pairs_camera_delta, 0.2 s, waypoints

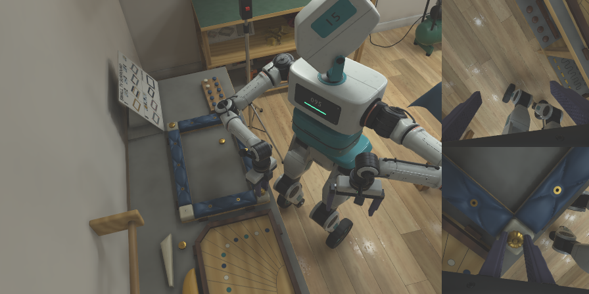R 168 181 1372, 10 64 76, 71 -58 40, 30. L 447 217 1154, 10 63 77, -97 -9 20, 128. Base. Camera 1242, -10 -64 -76

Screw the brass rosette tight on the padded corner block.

R: position x=+0 y=+0 z=+0 rotation rx=+0.0 ry=+0.2 rz=+0.3 grip=+14 | base forward=+0 left=+0 turn_left=+0.0
